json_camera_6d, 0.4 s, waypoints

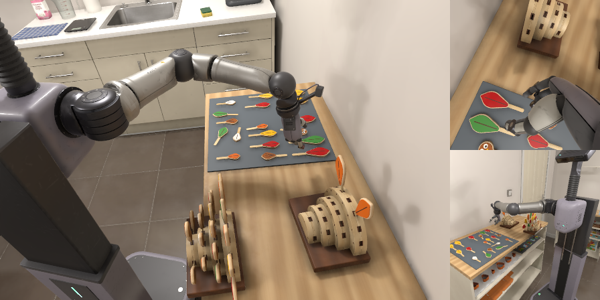R 239 -43 915, 52 17 84, -12 98 -12, 33, tips 12 8 105, 12 71 105, 5 36 62, -8 34 55. Base. Camera 712, -11 -74 -67
{"arm": {"position": [0.239, -0.043, 0.915], "rotation": [0.848, 0.040, -0.529, -0.124, 0.985, -0.124], "gripper": 0.033, "thumb": [0.012, 0.008, 0.105], "index": [0.012, 0.071, 0.105], "middle": [0.005, 0.036, 0.062], "ring": [-0.008, 0.034, 0.055]}, "base": [0.000, 0.000, 0.000]}

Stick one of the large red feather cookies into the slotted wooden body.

{"arm": {"position": [0.249, -0.054, 0.954], "rotation": [0.893, -0.309, -0.327, 0.097, 0.842, -0.531], "gripper": 0.034, "thumb": [0.012, 0.007, 0.105], "index": [0.012, 0.071, 0.105], "middle": [0.005, 0.036, 0.061], "ring": [-0.008, 0.034, 0.055]}, "base": [0.000, 0.000, 0.000]}
